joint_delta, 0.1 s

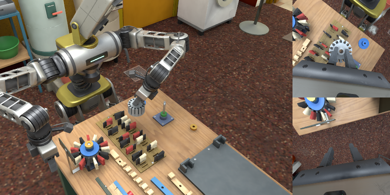R joints 137 63 -127 84 -71 99 -71, 439 -421 217, 0 0 -100, 100 -6 0, 50. L joints 103 21 -90 87 -51 95 -90, 370 20 181, -43 -16 -89, -35 94 0, 22. Torso joints 397. Base. Camera 1052 -566 1010, -54 51 -67, 67 74 2

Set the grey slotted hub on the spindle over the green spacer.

R500500500499500500499500 L502517502426482595368490
